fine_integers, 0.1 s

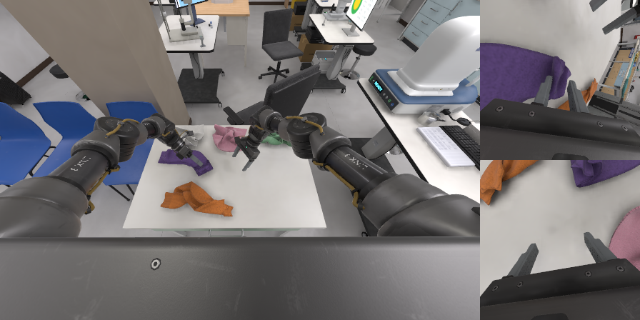R 552 1 850, -28 45 -85, 85 53 0, 88. L 546 207 850, -33 -64 -69, -63 -40 67, 30. Base. Camera 120 0 1553, 53 0 -85, 0 -100 0
55235,74,84994,-12752,-23034,-3650,8835,54557,20661,84978,21228,-9699,-410,3046,0,0,0

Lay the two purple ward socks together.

55238,76,84997,-12753,-23036,-3648,8835,54979,21571,86156,21219,-9698,-414,3046,13,-1,-2
